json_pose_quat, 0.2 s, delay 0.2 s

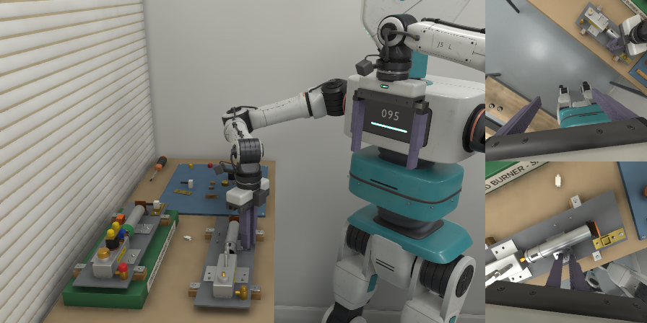R 435 -200 30, 0 0 -100, -97 -23 0, 15. L 289 78 324, 0 0 -100, 0 -100 0, 128. Base. Camera 1098 562 664, -60 -71 -37, -76 65 0
{"right": {"position": [0.435, -0.200, 0.030], "rotation": [0.000, 0.785, -0.619, 0.001], "gripper": 0.015}, "left": {"position": [0.289, 0.078, 0.324], "rotation": [0.000, 1.000, 0.000, 0.001], "gripper": 0.128}, "base": [0.000, 0.000, 0.000]}

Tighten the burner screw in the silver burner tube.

{"right": {"position": [0.436, -0.200, 0.034], "rotation": [0.000, 0.785, -0.620, 0.001]}, "left": {"position": [0.291, 0.078, 0.324], "rotation": [0.000, 1.000, 0.000, 0.000]}}
